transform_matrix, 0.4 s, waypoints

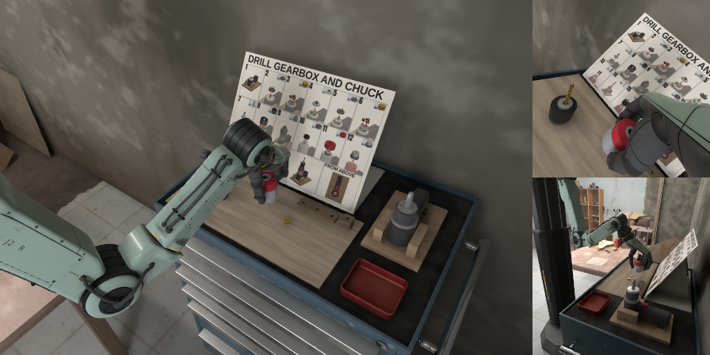R 611 -22 62, 0 -1 -100, 92 40 0, 48, tips 19 22 149, 31 88 150, 8 88 150, -13 51 68. Base. Camera 130 -502 711, 53 52 -67, 67 -74 -5
matrix: -0.396 0.918 -0.002 0.611 0.918 0.396 -0.006 -0.022 -0.005 -0.004 -1.000 0.062; gripper: 0.048; thumb: 0.019 0.022 0.149; index: 0.031 0.088 0.150; middle: 0.008 0.088 0.150; ring: -0.013 0.051 0.068
base: 0.000 0.000 0.000

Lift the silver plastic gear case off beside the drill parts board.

matrix: -0.366 0.931 0.001 0.605 0.931 0.366 0.001 -0.007 0.000 0.001 -1.000 0.033; gripper: 0.032; thumb: 0.021 0.038 0.146; index: 0.030 0.080 0.148; middle: 0.008 0.081 0.148
